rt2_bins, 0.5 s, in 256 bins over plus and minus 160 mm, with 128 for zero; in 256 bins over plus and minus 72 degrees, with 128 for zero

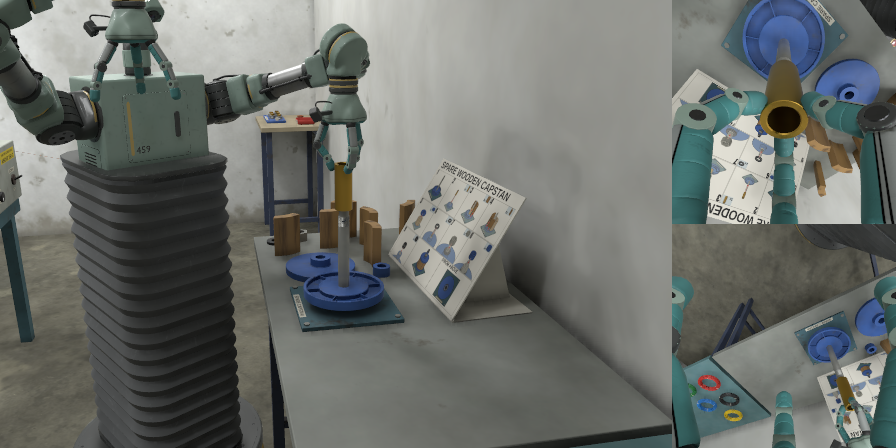R 350 -157 486, 0 0 -100, 0 100 0, 142, tips 0 -82 147, 71 41 147, -71 41 147. L 557 187 324, 0 0 -100, -77 -63 0, 30, tips 0 23 146, 20 -12 146, -20 -11 146. Base. Camera 1492 -688 599, -70 64 -30, 67 74 0

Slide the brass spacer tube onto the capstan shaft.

0 128 128 128 128 128 128 0 128 128 128 128 128 128 128 128 128 128 128 78 128 128 128 228 128 128 128 128 128 128 128 128 128 128 128 128
